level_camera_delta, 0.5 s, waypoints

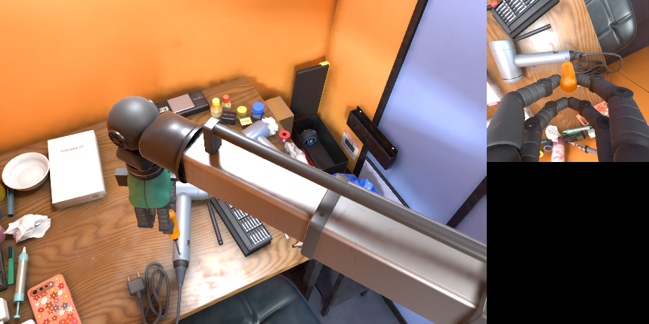R -143 676 383, 0 100 -2, -1 -2 -100, 15, tips 18 -14 145, 18 17 146, -18 5 145, -18 -5 145. Camera 1236, 1 80 60, 100 -1 0

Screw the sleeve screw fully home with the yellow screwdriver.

R509501517500629501486t500524489i499463479m500467477r500533477
